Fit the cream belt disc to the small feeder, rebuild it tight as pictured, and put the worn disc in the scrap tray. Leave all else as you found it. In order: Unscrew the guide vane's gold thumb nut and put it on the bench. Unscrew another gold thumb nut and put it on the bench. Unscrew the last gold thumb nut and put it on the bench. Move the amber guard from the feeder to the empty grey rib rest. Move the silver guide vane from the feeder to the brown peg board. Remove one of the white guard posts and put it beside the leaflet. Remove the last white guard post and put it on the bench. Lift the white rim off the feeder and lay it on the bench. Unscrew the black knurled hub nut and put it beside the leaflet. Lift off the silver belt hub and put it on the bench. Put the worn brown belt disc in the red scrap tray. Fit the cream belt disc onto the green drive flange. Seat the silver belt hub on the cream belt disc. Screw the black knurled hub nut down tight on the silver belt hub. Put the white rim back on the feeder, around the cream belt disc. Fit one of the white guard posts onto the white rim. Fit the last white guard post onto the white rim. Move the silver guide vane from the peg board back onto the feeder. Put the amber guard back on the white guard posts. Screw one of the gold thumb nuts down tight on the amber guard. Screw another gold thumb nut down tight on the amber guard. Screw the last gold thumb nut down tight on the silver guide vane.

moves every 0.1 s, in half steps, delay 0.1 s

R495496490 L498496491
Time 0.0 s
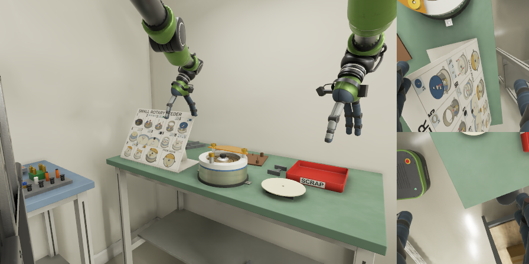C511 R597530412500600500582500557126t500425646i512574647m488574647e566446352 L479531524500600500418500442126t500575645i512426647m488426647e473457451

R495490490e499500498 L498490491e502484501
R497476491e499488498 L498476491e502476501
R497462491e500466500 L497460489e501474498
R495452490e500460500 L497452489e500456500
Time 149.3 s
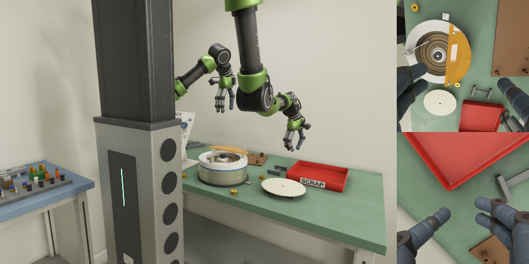C511 R614572527500600500409500459030t500476646i512523647m488523647e545507453 L531524517499600501558500582088t500553646i512448647m488448647e446512496

L516598475
L507596490
L501594496
L499592498
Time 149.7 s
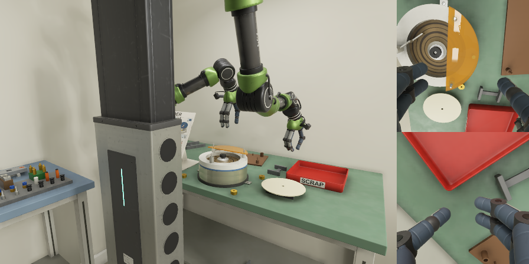C511 R614572527500600500409500459030t500476646i512523647m488523647e545507452 L535540512500600500560500580088t500553646i512448647m488448647e443512495

L497588497
L496580499
L498554499
hold
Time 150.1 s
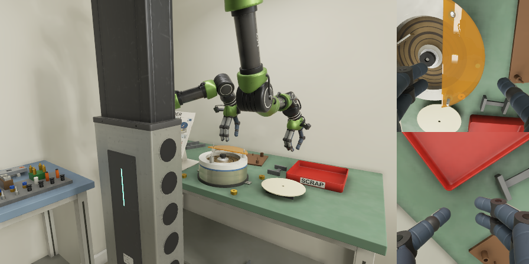C511 R614572527500600500409500459030t500476646i512523647m488523647e545507453 L535555512500600500560500580088t500553646i512448647m488448647e439512495

L498508499
hold
hold
hold
L498510499
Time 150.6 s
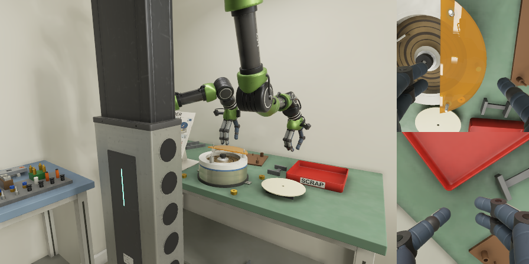C511 R614572527500600500409500459030t500476646i512523647m488523647e545507453 L535557512500600500560500580088t500553646i512448647m488448647e438512495

L498524499
L498536499
L496540499
L496540499
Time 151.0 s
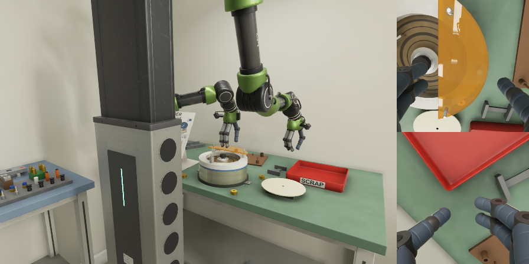C511 R614572527500600500409500459030t500476646i512523647m488523647e545507453 L535561512500600500560500580088t500553646i512448647m488448647e438512495

L496536499
R498498499 L498524499
hold
hold
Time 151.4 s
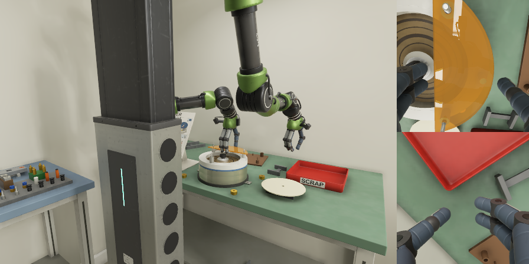C511 R614572527500600500409500459030t500476646i512523647m488523647e545507453 L535567512500600500560500580088t500553646i512448647m488448647e438512495

L498500499
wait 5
L500500500
hold
hold
hold
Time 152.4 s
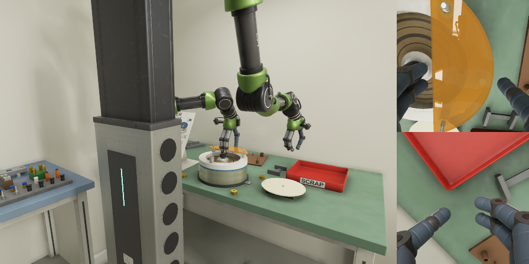C511 R614572527500600500409500459030t500476646i512523647m488523647e545507453 L535567513500600500560500580088t500553646i512448647m488448647e438512495

Lt500496500i500504500m500504500
Li500505500m500505500
Lt500495500i500505500m500505500
Lt500495500i500505500m500505500
Lt500495500i500505500m500505500
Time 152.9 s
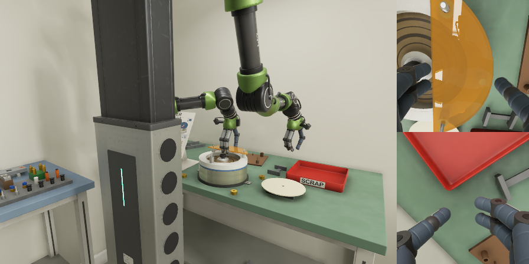C511 R614572527500600500409500459030t500476646i512523647m488523647e545507453 L535567513500600500560500580079t500549646i512453647m488453647e438512495

Lt500495500i500505500m500505500
Lt500495500i500505500m500505500
Lt500499500i500501500m500501500
Lt500494500i500505500m500505500
Lt500487498i500510499m500510499
L498496499t500482498i500514499m500514499
L498480499
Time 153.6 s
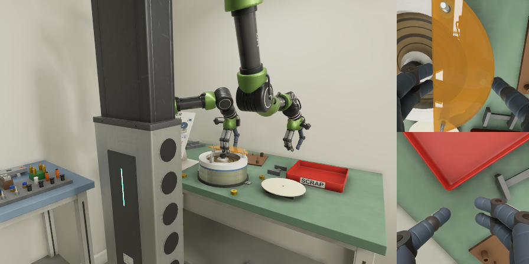C511 R614572527500600500409500459030t500476646i512523647m488523647e545507453 L535567513500600500560500580070t500544645i512457647m488457647e438512495

L498462499t500482498i500515499m500515499
L498446499i500515498
L498442501500498500500
L497448511500484500500
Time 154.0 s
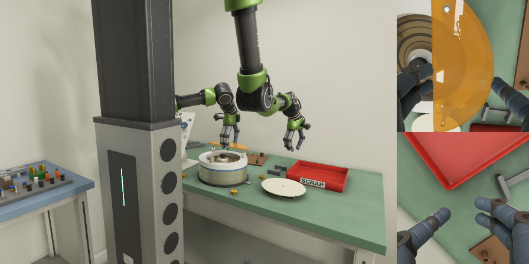C511 R614572527500600500409500459030t500476646i512523647m488523647e545507453 L535561513500600500560500580069t500543645i512457647m488457647e438512495

L496458526499464498500
L499472552498430491500
L505484575501400484500
L509492595500380479500
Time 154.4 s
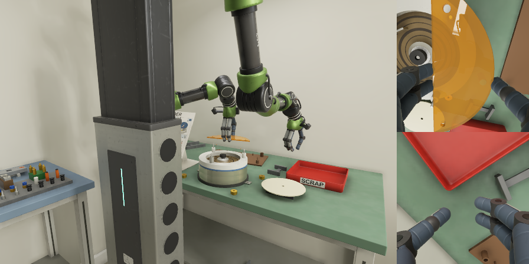C511 R614572527500600500409500459030t500476646i512523647m488523647e545507453 L535555518503600500538499592069t500543645i512458647m488457647e440512495

L509498603499374475500
L508500611497372474500
L506502612495372474500
L505504616492372472500
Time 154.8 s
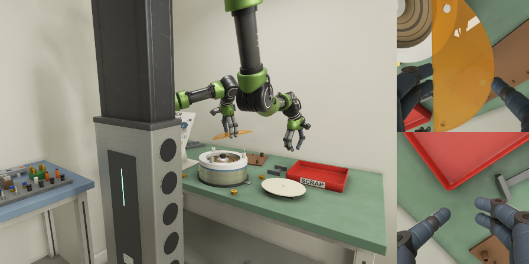C511 R614572527500600500409500459030t500476646i512523647m488523647e545507453 L537555536516599505467500594069t500543645i512458647m488457647e449511497

L504508620490374470500
L503510624489374467500
L499510627488374465500
L499510629484376462500
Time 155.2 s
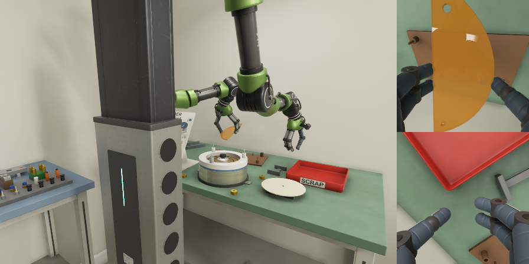C511 R614572527500600500409500459030t500476646i512523647m488523647e545507452 L538556556526595515414517547069t500543645i512458647m488457647e459509503

L494508630482378461500
L485508627480378463500
L474506622475380465500
L462506612470380468500
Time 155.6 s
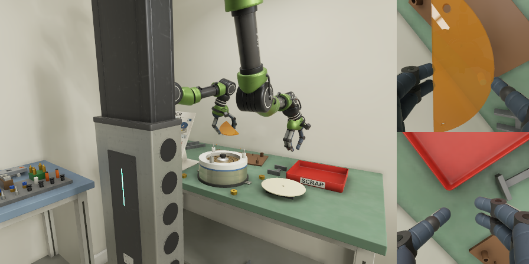C511 R614572527500600500409500459030t500476646i512523647m488523647e545507452 L537558578532591527410538478069t500543645i512458647m488457647e465506514

L453502601467380471500
L443500587464380475500
L433498576460380480500
L428496566458378481500
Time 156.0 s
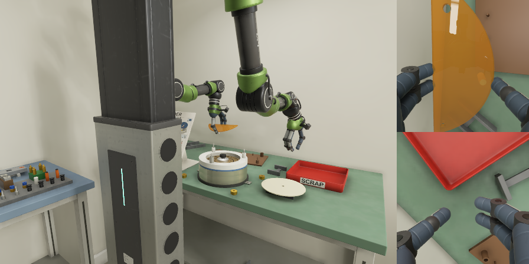C511 R614572528500600500409500459030t500476646i512523647m488523647e545507452 L529559595527591530454540421069t500543645i512458647m488457647e466502525

L429492562459378484500
L430492558460376486500
L433490557462376489500
L434490553464374489500
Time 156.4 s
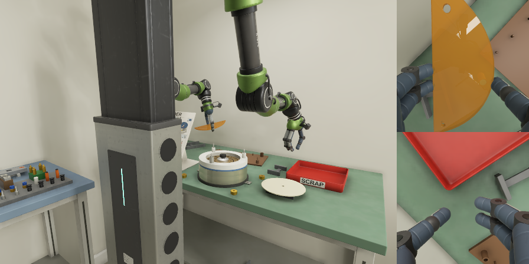C511 R614572527500600500409500459030t500476646i512523647m488523647e545507452 L518558606516596524523520405069t500543645i512458647m488457647e461500534

L436492552467374492500
L439494549470374495500
L442496547471374498500
L447500538475380501500
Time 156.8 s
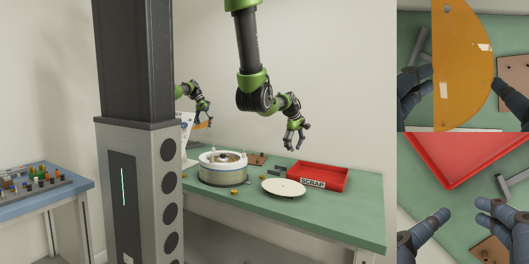C511 R614572528500600500409500459030t500476646i512523647m488523647e545507452 L507558615507599513582502443069t500543645i512458647m488457647e456500537

L454502528477388501500
L465506519482396503500
L474506517489402503500
L482510520493410502500
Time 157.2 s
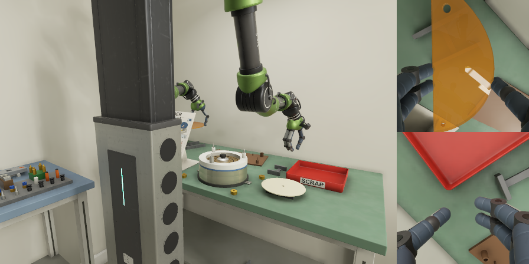C511 R614572528500600500409500459030t500476646i512523647m488523647e545507452 L499558620501600501600499505069t500543645i512458647m488457647e452501536

L486516525498418499500
L487538538500444500500
L484564545
L484582539502490501500
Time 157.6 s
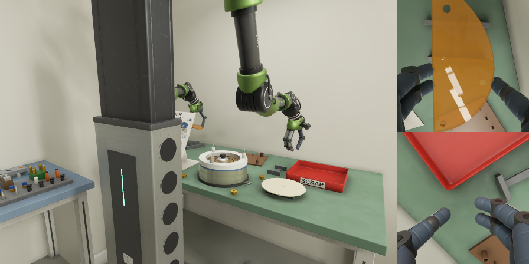C511 R614572527500600500409500459030t500476646i512523647m488523647e545507452 L497563625500600499589500546069t500543645i512458647m488457647e452502535

L489590522
L493586508
L498576499
L499550496
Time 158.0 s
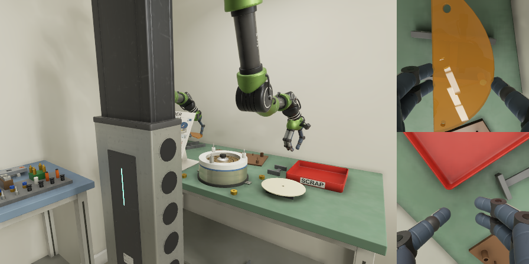C511 R614572528500600500409500459030t500476646i512523647m488523647e545507452 L495578629500600499587500548069t500543645i512458647m488457647e453498541

L499524496
hold
hold
hold
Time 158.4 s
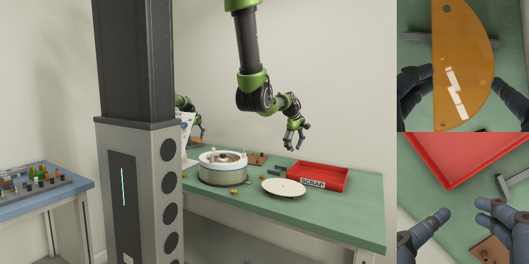C511 R614572528500600500409500459030t500476646i512523647m488523647e545507452 L495583629500600500588500548069t500543645i512458647m488457647e454497543

hold
hold
L501496496
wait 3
L499510498
L499522498
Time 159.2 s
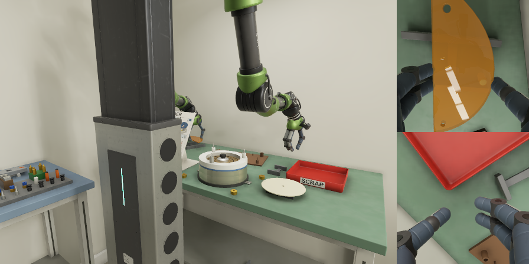C511 R614572528500600500409500459030t500476646i512523647m488523647e545507452 L495583629500600500588500548069t500543645i512458647m488457647e454497543

L499532498498500499500
L499532498
L499528498
L499522496
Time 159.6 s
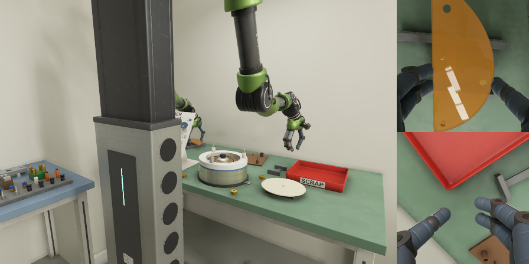C511 R614572528500600500409500459030t500476646i512523647m488523647e545507452 L495587629501600499588500548069t500543645i512458647m488457647e455495546

L499512496
hold
hold
hold
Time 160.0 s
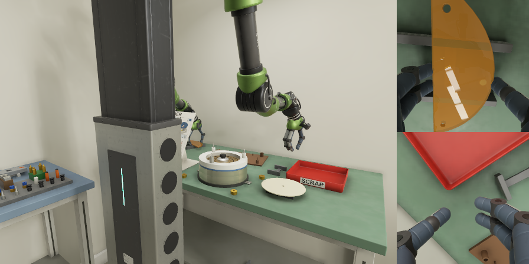C511 R614572528500600500409500459030t500476646i512523647m488523647e545507452 L495590629501600499588500548069t500543645i512458646m488457647e455493548

hold
Lt500491499i500507499m500507499
Lt500501500i500501500m500501500
L499498498t500502500i500499500m500499500
Lt500502500i500497500m500497500
Lt500503500i500496500m500496500
Lt500507500i500492500m500492500
Lt500507500
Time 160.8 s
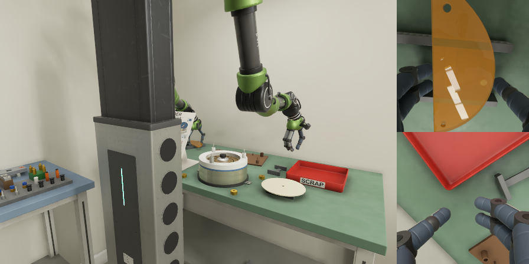C511 R614572528500600500409500459030t500476646i512523647m488523647e545507452 L495591629501600499588500548075t500547645i512455646m488455647e455493549

hold
Lt500502500
hold
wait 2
L501486496
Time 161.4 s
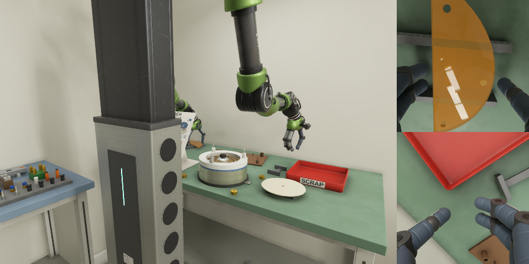C511 R614572528500600500409500459030t500476646i512523647m488523647e545507452 L495591629501600499588500548088t500553645i512448646m488448647e455493549

L501468496
L499446496
L495424494
L492402491
